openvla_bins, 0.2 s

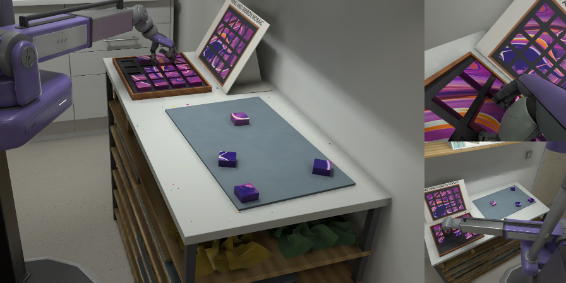R -197 -329 2117, -5 86 50, 93 -14 33, 45, tips 15 16 122, 24 76 123, 6 76 123, -8 29 64, -17 31 56. Base. Camera 827, 5 -86 -50

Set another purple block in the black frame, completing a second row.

128 129 129 128 128 128 82 128 128 128 128 128 128 128 128 128 128 128 128 128 128 128 128 128 128
